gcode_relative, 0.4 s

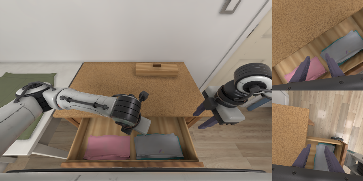R 323 -287 878, 0 0 -100, -100 0 0, 50. L 310 11 837, 20 -5 -98, -42 -91 -4, 54. Base. Head 0 50. Camera 147 0 1300, 64 0 -77, 0 -100 0

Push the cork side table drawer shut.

T1 G91 G1 X2.2 Y-5.6 Z4.1
T2 G91 G1 X1.1 Y2.4 Z-0.2 A-1.7 B-1.5 C14.9 S54.1
